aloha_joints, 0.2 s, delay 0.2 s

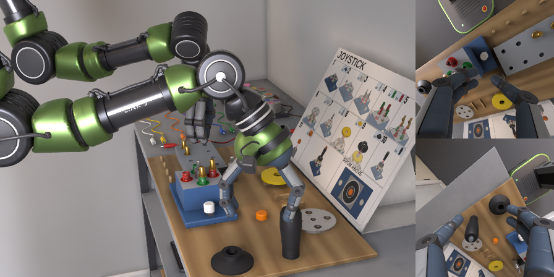R joints 12 4 103 -11 -72 -162, 523 -329 141, -6 3 -100, -87 49 7, 76, tips 0 -47 146, 12 46 147, -12 46 147. L joints -29 13 91 -33 -99 -103, 510 36 138, -8 -9 -99, 56 82 -12, 21, tips 0 20 146, 12 -19 147, -12 -18 146. Torso joints 776. Base. Camera 272 -1111 601, 20 91 -37, 97 -23 -6
[-0.498, 0.226, 1.595, -0.582, -1.733, -1.801, 0.17, 0.000, 0.020, 0.146, 0.012, -0.019, 0.147, -0.012, -0.018, 0.146, 0.202, 0.065, 1.801, -0.195, -1.264, -2.824, 0.61, 0.000, -0.047, 0.146, 0.012, 0.046, 0.147, -0.012, 0.046, 0.147, 0.776, 0.000, 0.000, 0.000]

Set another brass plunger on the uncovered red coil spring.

[-0.290, 0.040, 1.758, -0.513, -1.485, -2.053, 0.17, 0.000, 0.020, 0.146, 0.012, -0.020, 0.147, -0.012, -0.018, 0.146, 0.201, 0.065, 1.800, -0.195, -1.264, -2.824, 0.61, 0.000, -0.048, 0.145, 0.012, 0.047, 0.147, -0.012, 0.046, 0.147, 0.776, 0.000, 0.000, 0.000]
